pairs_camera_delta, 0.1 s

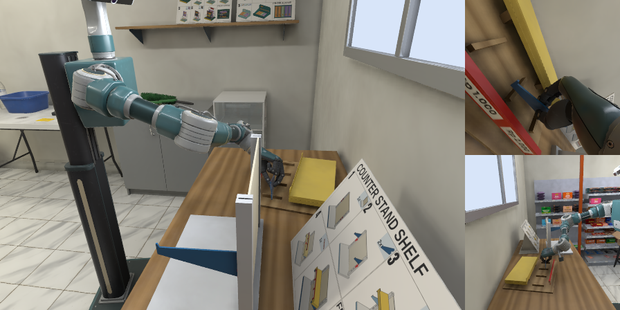R 146 103 1004, 6 99 -13, 97 -9 -22, 0, tips 15 38 123, 23 52 124, 6 52 124, -10 43 56, -22 42 51. Base. Camera 541, -3 -92 -40

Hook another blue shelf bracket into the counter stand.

position x=-1 y=-16 z=-7 rotation rx=+0.2 ry=+0.2 rz=-0.6 thumb thumb_x=+2 thumb_y=+13 thumb_z=-5 index index_x=-2 index_y=-6 index_z=-3 middle middle_x=-1 middle_y=-7 middle_z=-4 ring ring_x=+0 ring_y=+0 ring_z=+0 little little_x=+0 little_y=+0 little_z=+0 | base forward=+0 left=+0 turn_left=+0.0
